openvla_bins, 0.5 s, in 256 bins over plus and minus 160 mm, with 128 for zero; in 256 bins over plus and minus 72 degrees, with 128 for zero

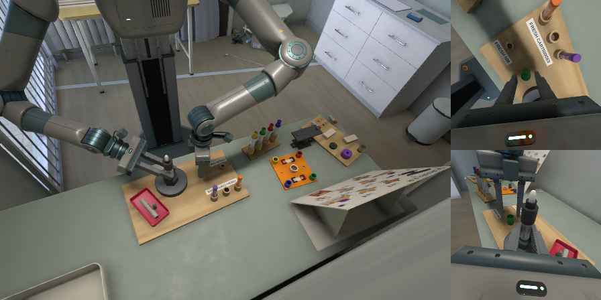R -193 79 864, 86 42 29, -18 78 -60, 25. L -90 69 922, -9 60 80, 10 80 -59, 48. Base. Camera 847, 8 -60 -80

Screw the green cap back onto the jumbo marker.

128 128 128 128 128 128 0 127 139 143 128 128 128 95 128 128 128
